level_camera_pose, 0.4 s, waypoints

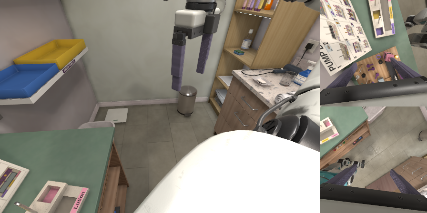R 89 191 376, 0 100 0, 64 0 77, 128. L -504 312 -174, 0 100 0, 98 0 -18, 128. Base. Head -50 39. Camera 577, 0 63 77, 100 0 0
R522548344500600500564500577128 L374578206500600500598500482128 B500500500 E500500

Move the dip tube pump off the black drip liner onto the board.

L374578207 B500500554
